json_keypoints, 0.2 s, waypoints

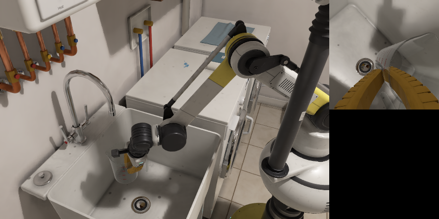R 265 636 259, 33 15 -93, 92 15 35, 2. Camera -470 759 1142, 73 -27 -62, -35 -94 0
{"arm": {"points": [225.2, 618.3, 370.8, 255.1, 634.8, 255.3, 275.1, 638.1, 263.0]}}

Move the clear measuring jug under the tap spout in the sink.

{"arm": {"points": [226.4, 618.6, 317.3, 254.8, 637.3, 201.8, 272.9, 642.3, 208.8]}}
